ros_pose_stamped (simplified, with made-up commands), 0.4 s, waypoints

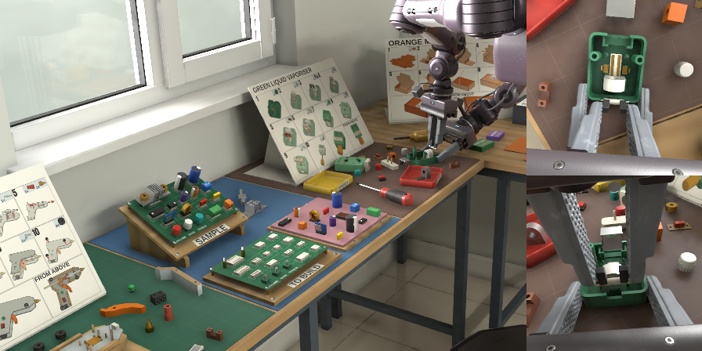R 451 -84 758, 21 87 -45, 97 -23 -1, 65. L 450 -91 806, 3 10 -99, 97 -24 0, 25. Base. Camera -827 1508 1478, 75 -56 -36, -62 -78 -6
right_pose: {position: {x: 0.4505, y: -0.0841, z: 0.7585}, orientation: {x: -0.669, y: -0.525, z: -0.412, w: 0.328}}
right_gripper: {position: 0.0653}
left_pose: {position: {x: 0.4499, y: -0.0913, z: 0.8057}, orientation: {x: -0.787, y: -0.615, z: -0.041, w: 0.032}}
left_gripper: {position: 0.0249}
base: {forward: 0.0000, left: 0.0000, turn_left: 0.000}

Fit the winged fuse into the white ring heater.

right_pose: {position: {x: 0.4505, y: -0.0840, z: 0.7577}, orientation: {x: -0.670, y: -0.525, z: -0.410, w: 0.327}}
right_gripper: {position: 0.0556}
left_pose: {position: {x: 0.4502, y: -0.0913, z: 0.8136}, orientation: {x: -0.787, y: -0.615, z: -0.041, w: 0.033}}
left_gripper: {position: 0.0001}
base: {forward: -0.0001, left: 0.0001, turn_left: 0.000}
